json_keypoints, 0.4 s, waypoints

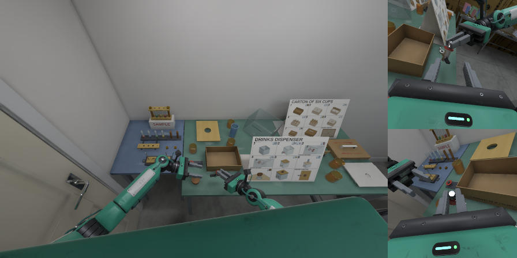R 437 -198 145, 78 52 -35, 45 -85 -26, 14. L 450 -86 160, -20 -94 -29, -97 15 18, 50. Base. Camera 131 -11 897, 64 -8 -76, -13 -99 0
{"right": {"points": [343.6, -260.6, 187.9, 429.1, -183.5, 149.9, 444.7, -212.8, 141.1]}, "left": {"points": [473.8, 26.5, 194.5, 416.0, -80.7, 165.8, 484.5, -91.2, 153.5]}, "base": [0.0, 0.0, 0.000]}

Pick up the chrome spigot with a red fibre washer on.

{"right": {"points": [356.1, -272.3, 210.0, 445.0, -195.8, 182.6, 452.0, -210.7, 171.2]}, "left": {"points": [522.7, 9.3, 226.6, 451.4, -93.4, 224.1, 516.5, -114.1, 207.1]}, "base": [0.0, 0.2, 0.000]}
